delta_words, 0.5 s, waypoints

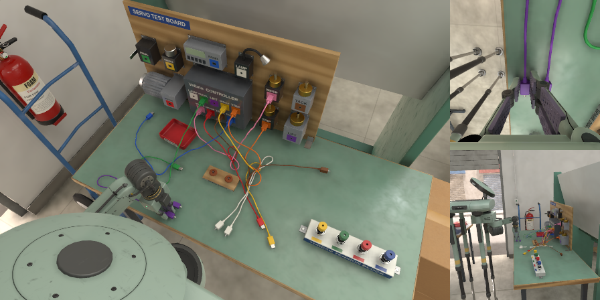R -267 986 422, 8 100 -4, 42 0 91, 17. Base. Camera 1008, -5 83 56, 100 6 0

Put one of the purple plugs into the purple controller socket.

R right 36 up 88 away 91 ccw 24 close 17 B500500500
